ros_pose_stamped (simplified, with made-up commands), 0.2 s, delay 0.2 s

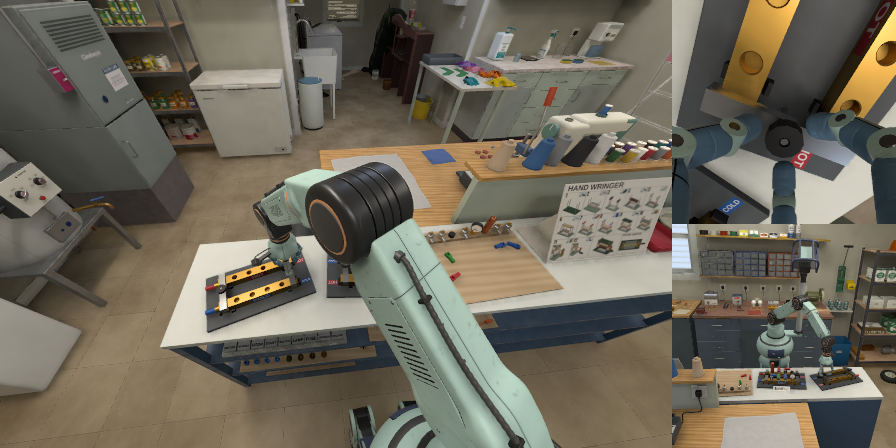R 478 318 71, 0 0 -100, 98 19 0, 37, tips 0 -27 146, 23 13 146, -23 13 146. Base. Head -6 47. Camera 51 202 715, 68 -7 -73, -11 -99 0
pose: {position: {x: 0.4776, y: 0.3177, z: 0.0709}, orientation: {x: -0.638, y: -0.770, z: 0.001, w: 0.000}}
gripper: {position: 0.0372}
thumb: {thumb_x: 0.0000, thumb_y: -0.0265, thumb_z: 0.1461}
index: {index_x: 0.0231, index_y: 0.0132, index_z: 0.1463}
middle: {middle_x: -0.0231, middle_y: 0.0133, middle_z: 0.1463}
base: {forward: 0.0000, left: 0.0000, turn_left: 0.000}
head: {pan: -0.106, tilt: 0.821}

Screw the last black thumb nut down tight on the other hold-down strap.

pose: {position: {x: 0.4776, y: 0.3176, z: 0.0710}, orientation: {x: -0.230, y: -0.973, z: 0.000, w: 0.000}}
gripper: {position: 0.0373}
thumb: {thumb_x: 0.0000, thumb_y: -0.0266, thumb_z: 0.1461}
index: {index_x: 0.0232, index_y: 0.0133, index_z: 0.1462}
middle: {middle_x: -0.0232, middle_y: 0.0135, middle_z: 0.1462}
base: {forward: -0.0001, left: 0.0001, turn_left: 0.000}
head: {pan: -0.108, tilt: 0.821}
